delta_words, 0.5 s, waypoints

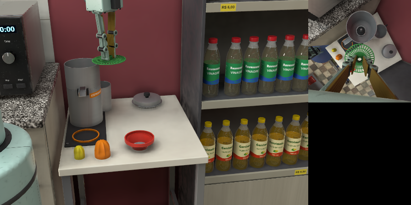R -178 379 1362, 1 100 0, 53 -1 85, 27. Camera 703, 0 40 92, 100 1 0

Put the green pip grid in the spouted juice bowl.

R left 104 away 56 tipleft 1 close 27
